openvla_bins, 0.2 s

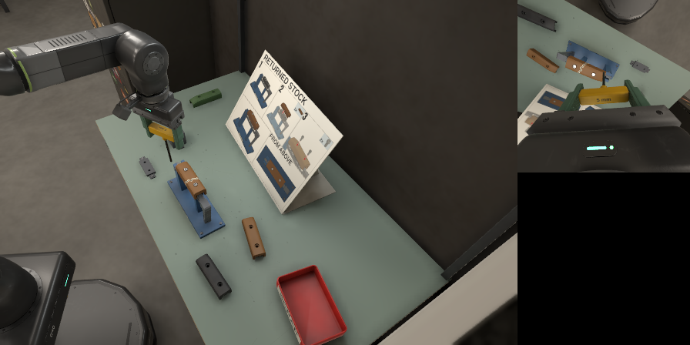R -229 -86 840, -3 63 78, -89 -37 27, 75. Base. Camera 865, 2 -63 -78

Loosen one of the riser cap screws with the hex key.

142 134 132 128 128 128 152 128 128 128
